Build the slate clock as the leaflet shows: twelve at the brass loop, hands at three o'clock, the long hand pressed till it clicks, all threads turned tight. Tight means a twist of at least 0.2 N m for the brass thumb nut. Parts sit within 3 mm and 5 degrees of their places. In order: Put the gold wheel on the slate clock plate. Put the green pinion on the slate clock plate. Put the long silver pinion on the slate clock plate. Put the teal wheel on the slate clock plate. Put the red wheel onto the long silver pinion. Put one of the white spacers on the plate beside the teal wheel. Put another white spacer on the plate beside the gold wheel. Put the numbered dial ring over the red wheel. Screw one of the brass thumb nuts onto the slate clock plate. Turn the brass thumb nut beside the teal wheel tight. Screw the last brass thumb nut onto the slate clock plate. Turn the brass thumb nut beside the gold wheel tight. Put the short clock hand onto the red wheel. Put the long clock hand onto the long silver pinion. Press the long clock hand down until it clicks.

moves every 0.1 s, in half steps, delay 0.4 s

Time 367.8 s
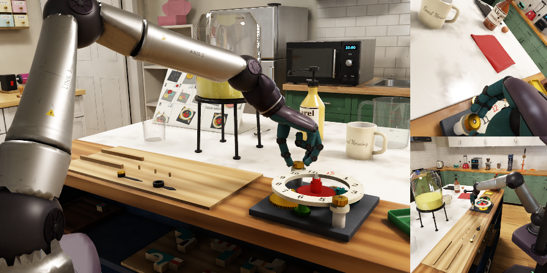C515 R549571463506600500600494505027t510523624i523566625m506565625r490542556l478541551e443492422

R378486511500466503500r500500502
R373494512500464503500r500500502l500500502
R372496513500464503500r500500502
R372498513500464503500r500500502l501500502
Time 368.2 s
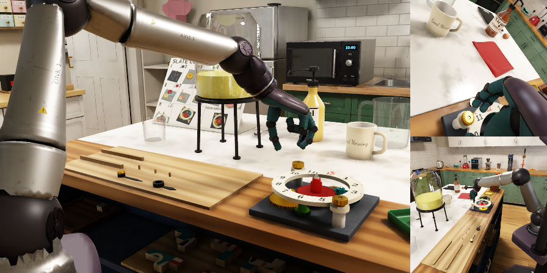C515 R542561463505600501599495512039t514520624i524573625m506573625r490540561l479539556e438487415

R370500514500462503500r500500502
R372500513498462504500
R372502513498464504500e514480406
R372506513497464502500e529484410
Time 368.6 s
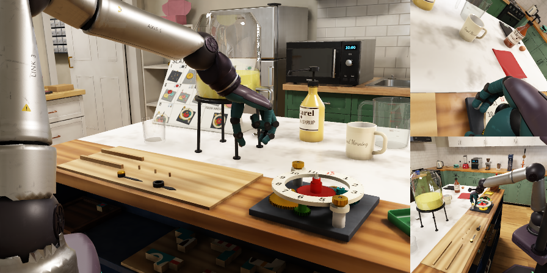C515 R521559466504600501595496532037t515521624i524573625m506573625r490540564l478539558e428480401

R372512513498464501500e534488424
R373520512498464501500
R383534512500466503500
R399550511500472503500
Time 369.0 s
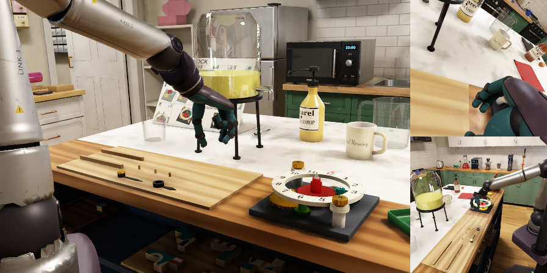C515 R499560469502600501585498552037t515521624i524573625m506573625r490540566l479539560e427475385

R426556506500480503500
R457552501498488501500
R480536500
R494520499
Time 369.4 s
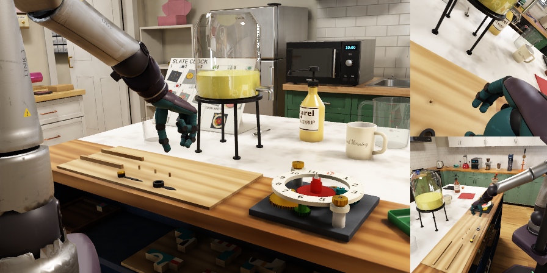C515 R477563471501600500572499569037t515521624i524573625m506573625r490540566l479539560e431474374

hold
R500500497
hold
hold
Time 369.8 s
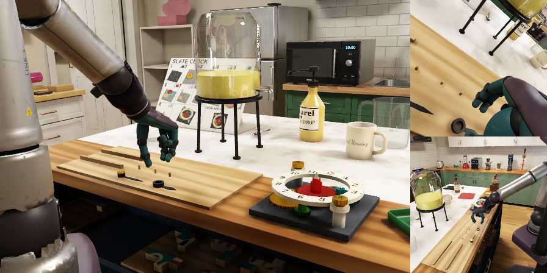C515 R467572472501600499566500575037t515521624i524573625m506573625r490540566l479539560e430474377

R499510498
R500524497
R500544497
R500556497e491506543
R500554497
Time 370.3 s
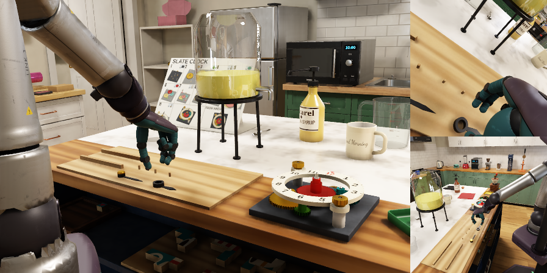C515 R467573472500600499566500575037t515521624i524573625m506573625r490540566l479539560e430474377

R500540497
R500522497
R499510498
hold
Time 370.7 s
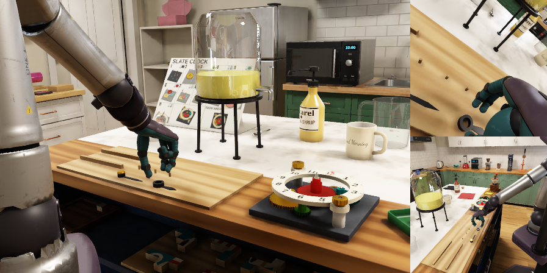C515 R467579472500600499566500575037t515521624i524573625m506573625r490540566l479539560e428475382

hold
hold
hold
R500498497
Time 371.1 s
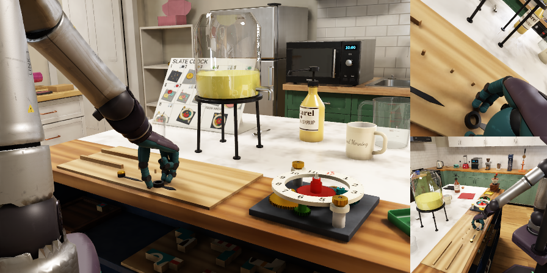C515 R467585472500600499566500575037t515521624i524573625m506573625r490540566l479539560e427475386

hold
R502498499
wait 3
Rt500504500i500495500m500495500
hold
Rt500504500i500495500m500495500
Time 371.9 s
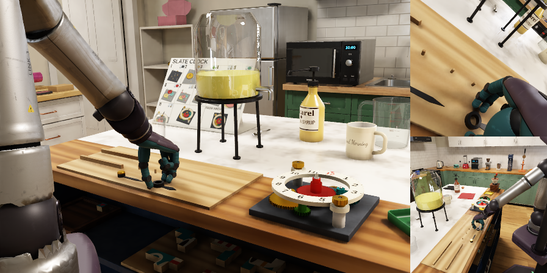C515 R467585472500600499566500575037t515521624i524573625m506573625r490540566l479539560e427475387

Rt500504500i500495500m500495500
Ri500495500m500495500
Rt500503500i500495500m500495500
Rt500501500i500495500m500495500
Ri500499500m500499500
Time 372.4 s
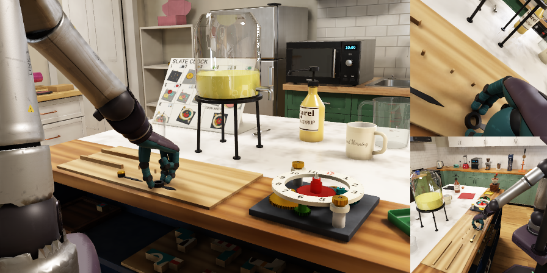C515 R467585472500600499566500575029t515525624i524568625m506568625r490540566l479539560e427476387

R500498497t500505499i500499499r500500498l500500498
R500488497m500500499r500500497
R500472497t501507499i500497499m500497499l500500497
R503442498t501505499r500500497
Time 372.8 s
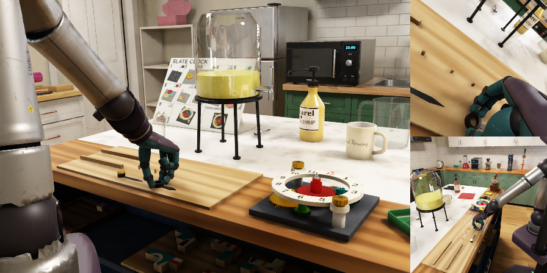C515 R467585472500600499566500575022t515526624i524563626m506563626r490540566l479539560e427475387

R510414493r500501498l500501498
R533398484
R559398473
R587416460
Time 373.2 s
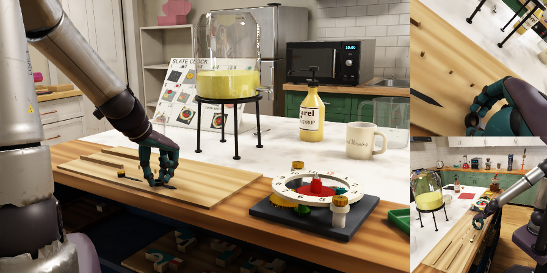C515 R468583472500600499566500575022t515527624i524563625m506564625r490540563l479539557e428475385

R605440452501502502500
R619464447
R624482446
R627492444
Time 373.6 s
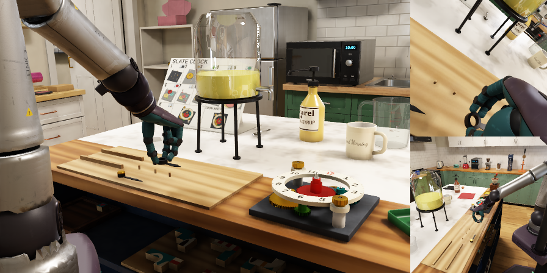C515 R472568470500600500566500575021t515527624i524563625m506563625r490541561l478540555e432474373

R627496444500500497500
R629498442
R629498442
R627500441
